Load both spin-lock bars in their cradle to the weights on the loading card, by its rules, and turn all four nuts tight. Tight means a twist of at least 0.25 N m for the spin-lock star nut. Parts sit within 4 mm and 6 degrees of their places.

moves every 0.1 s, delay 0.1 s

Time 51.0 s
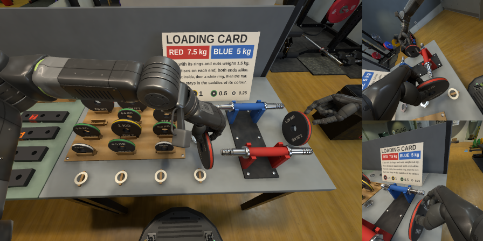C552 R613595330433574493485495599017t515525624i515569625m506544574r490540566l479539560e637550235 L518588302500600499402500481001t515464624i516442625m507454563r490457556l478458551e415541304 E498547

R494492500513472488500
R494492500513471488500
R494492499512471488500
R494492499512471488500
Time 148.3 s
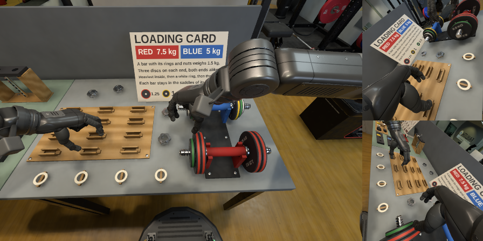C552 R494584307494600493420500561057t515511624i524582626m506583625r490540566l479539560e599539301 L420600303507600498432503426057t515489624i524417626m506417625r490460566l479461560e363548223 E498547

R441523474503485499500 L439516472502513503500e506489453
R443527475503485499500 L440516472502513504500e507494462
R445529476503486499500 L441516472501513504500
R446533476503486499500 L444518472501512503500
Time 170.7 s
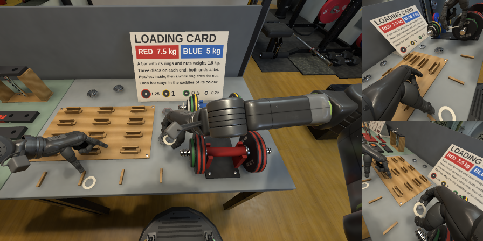C552 R493598309471595488452497588034t515521624i524570625m506569625r490542558l478541552e598558302 L426616302531594489449507414067t515510624i517399625m506458577r490460565l479461559e363550221 E498547

hold
hold
L501498496501501502500
L500497490502504505500t500492502i500509502
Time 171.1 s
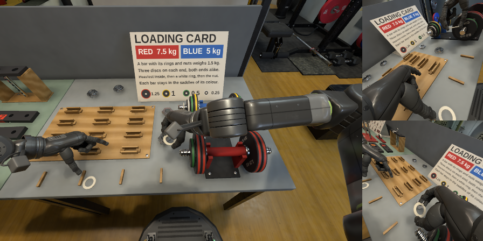C552 R493598308471595488452497588034t515521624i524570625m506569625r490542558l478541552e598558302 L426616301530595489449507415071t515512623i515395623m507457575r490460566l479461559e363550221 E498547

L500496480505508509500t500486502i500515502
L499497471507511513500t500485499i500517495
L499499464508513516500t500488495i500513491
L499500465508513516500t500490489i500511484
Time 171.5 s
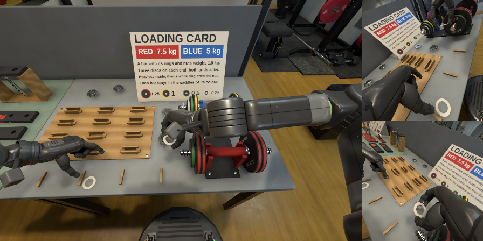C552 R493598309471595488452497588034t515521624i524570625m506569625r490542558l478541552e598558302 L424616292514599494437504423045t515495623i515415620m507457575r490460566l479461559e365547212 E498547

L499500473506510512500t501489484i500504492
L500501483503507508500t500495491i501503493
L500501492501503504500t500497495i500501499
Lt499499502i500504498m500500498
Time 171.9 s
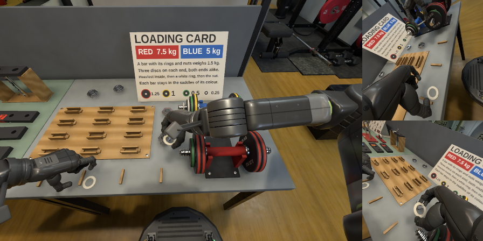C552 R492598309471595488452497588034t515521624i524570625m506569625r490542558l478541552e598558302 L423616284501600500429500430032t516486610i516421610m507457575r490460566l479461559e366544206 E498547

Lt500499498i500501498m500500499
Lt500499500i500501499
Lt500496499i500503499m500500498r500500498l500500498
Lt500500498i500499500m500500501r500500501l501500500
Ll500500501
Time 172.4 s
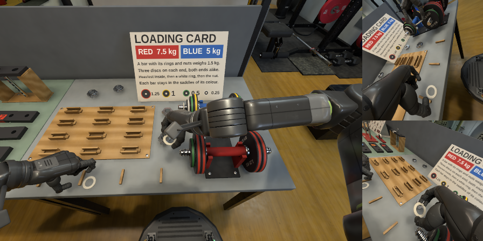C552 R492598309471595488452497588034t515521624i524570625m506569625r490542558l478541552e598558302 L423616284501600500429500430029t516483608i516423608m507457574r490460565l479461559e367544205 E498547

L501500501l500500501
L501504500
Rt502508498r500501499 L501510500
L501516500
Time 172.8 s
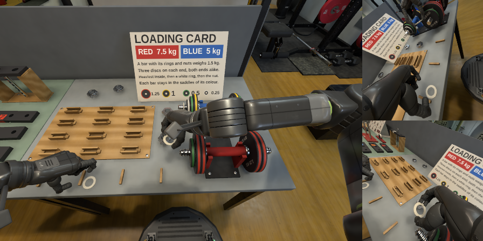C552 R492598309471595488452497588034t516521624i524570625m506569625r490542558l478541552e598558302 L423619284501600500429500430031t516485607i516422608m507457575r490460566l479461560e366544206 E498547

L501519501
L501521501
L501519501
L501515500
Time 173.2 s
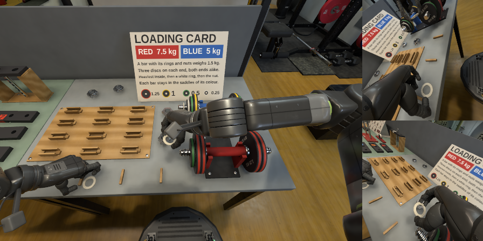C552 R492598309471595488452497588034t516521624i524570625m506569625r490542557l478541552e598558302 L423626284501600500429500430031t516485607i516422608m507457575r490460566l479461560e365545211 E498547

L501510500
L500506500
hold
L501500500
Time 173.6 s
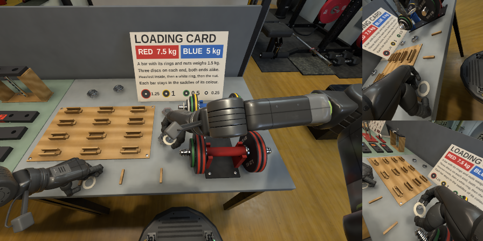C552 R493598309471595488452497588034t516521624i524570625m506569625r490542557l478541552e598558302 L423630284501600500429500430031t516485607i516422608m507457575r490460566l479461560e365546213 E498547

Rt500508499
hold
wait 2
L501500500
hold
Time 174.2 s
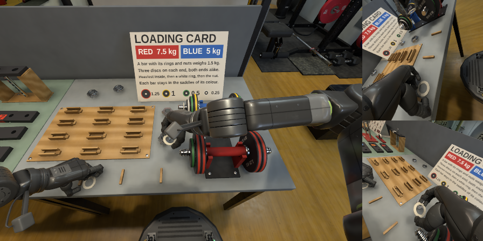C552 R493598309471595488452497588034t516521624i524570625m506569625r490542557l478541552e598558302 L423630284501600500429500430031t516485607i516422608m507457575r490460566l479461560e365546213 E498547

L501501500
hold
L501501500
hold
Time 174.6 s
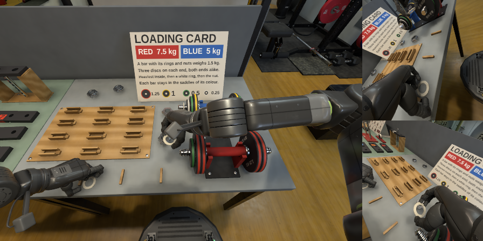C552 R492598309471595488452497588034t516521624i524570625m506569625r490542557l478541552e598558302 L423630284501600500429500430031t515485607i516422608m507457575r490460566l479461560e365546213 E498547

L500501500
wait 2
Lt501497500i500503500
Lt501495500i501505500
L501500500
Rt499508499 Lt501496500i501505500
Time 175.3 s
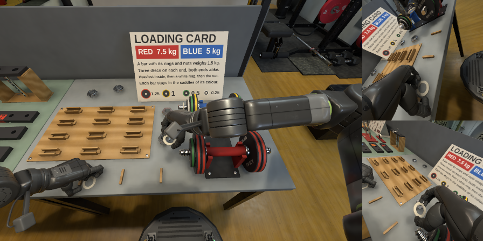C552 R492598309471595488452497588034t516521624i524570625m506569625r490542557l478541552e598558302 L423630284501600500429500430026t516482607i516425608m507457575r490460566l479461560e365546213 E498547

L501500500t500497499i500505500
Li500505500
Lt500498500i500505500
Lt500501500i500501500m500500499r500500499
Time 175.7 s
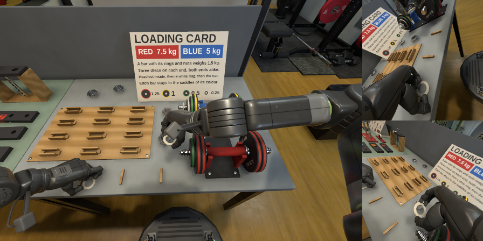C552 R492598309471595488452497588034t515521624i524570625m506569625r490542557l478541552e598558302 L423630284501600500429500430021t516479606i517430608m507457575r490460566l479461560e365546213 E498547

Lt500498500i500503499m500500497r500500497l500500498
Lt500498499l501500497
Lt501496499i501505499m500500497r500500497
Lm500500497r500500497l501499497
Lm500500497
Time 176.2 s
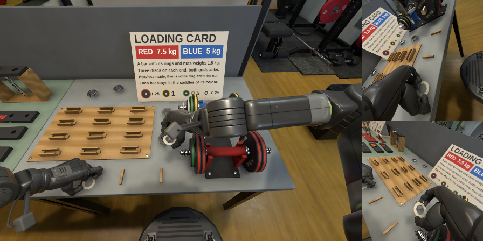C552 R492598309471595488452497588034t515521624i524570625m506569625r490542557l478541552e598558302 L423630284501600500429500430021t517479607i517429608m507457571r491460563l479461557e365546213 E498547

Rt502508499 Lt500497499m500500497r499500497l500500498
Lm500500497r499500497l500500498
hold
L501501500m500500497r500499498l500499498
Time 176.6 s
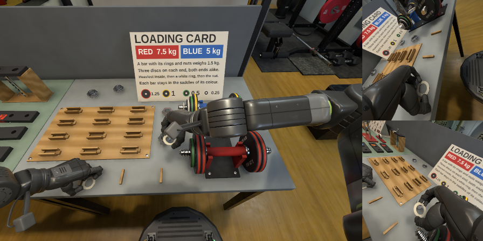C552 R492598309471595488452497588034t516521624i524570625m506569625r490542557l478541552e598558302 L423630284501600500429500430021t517479607i517430608m507457567r490460559l479460554e365546213 E498547

hold
hold
L501496500
L501493500499501500500m500499500r500499499
L501490500
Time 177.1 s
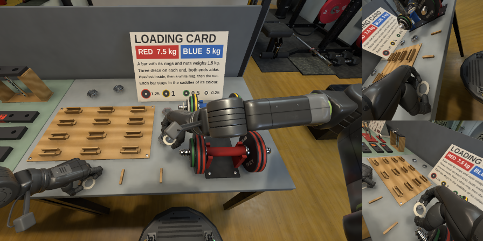C552 R492598309471595488452497588034t516521624i524570625m506569625r490542557l478541552e598558302 L423629284501600499429500430021t517479607i517430608m507456565r490459558l479459552e365546213 E498547

L501489500
L501488500
L501489500
L501493500
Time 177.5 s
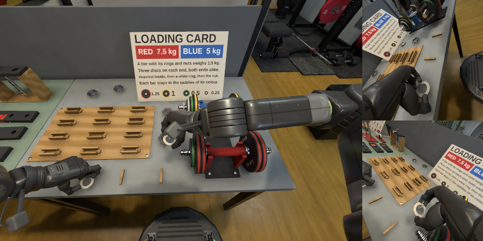C552 R492598309471595488452497588034t516521624i524570625m506569625r490542557l478541552e598558302 L423625284501600499428500430021t517479607i517430608m507456565r490458557l479459552e365545211 E498547

hold
hold
hold
R502492500498501501500 L502496502500499499500
R505484500496503502500 L503492504499496498500
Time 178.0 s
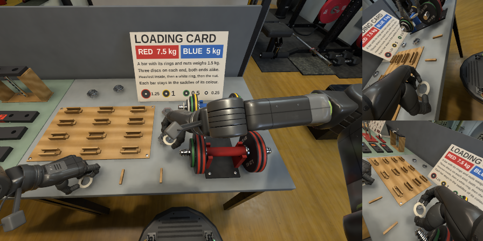C552 R493598308471595488452497588034t516521624i524570625m506569625r490542557l478541552e598558302 L423625284501600499428500430021t517479607i517430608m507456565r490458557l479459552e365545210 E498547

R514471501491507504500 L506487509497492495500
R525463501486511507500 L510485515495487492500
R541460501480516509500 L514486520493482488500
R553465500476518511500 L517489523492479486500
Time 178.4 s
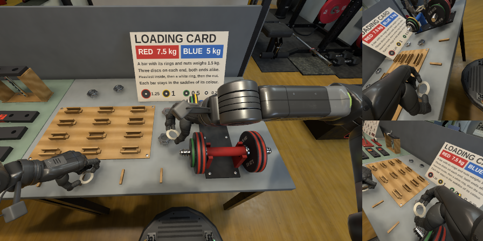C552 R501584308461589476465509593034t516521624i524570625m506569625r490542557l478541552e608553296 L427620289512599494441502419021t517479607i517430608m507456565r490458557l479459552e365546213 E498547

R563473500475520512500e555493443 L518491524491478485500
R568481499474520512500e554497433 L519492524492478486500
R570489499474520512500t499508499e548500427 L520493521492478486500
R571495498474519512500e539501425 L520494520492477485500
